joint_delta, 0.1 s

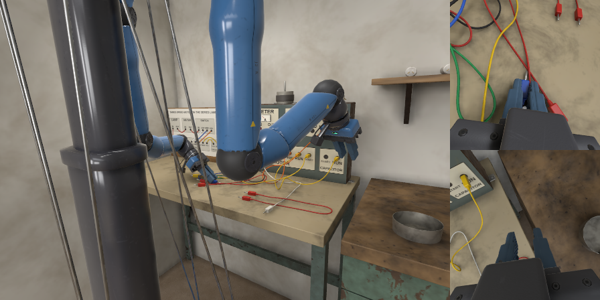R joints 20 -9 128 2 -84 -3, 458 -345 177, 54 -16 -83, -29 -96 0, 27. L joints 22 -1 85 46 -96 -105, 419 177 21, 9 -74 -67, -99 -12 0, 12. Torso joints 742. Base. Camera -365 -493 373, 78 59 -22, 60 -80 -5

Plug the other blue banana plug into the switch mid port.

R499500500500500500500 L499500500499501500488 B500500500
